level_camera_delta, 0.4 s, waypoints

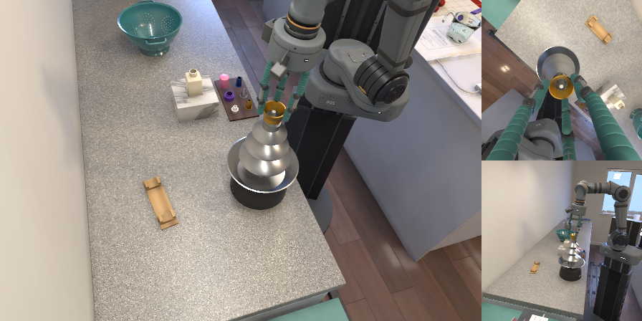R 123 572 583, -8 100 -2, -95 -9 -29, 53. Base. Camera 912, 6 80 60, 100 -8 0

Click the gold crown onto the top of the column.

R500504500501500499512 B500500500
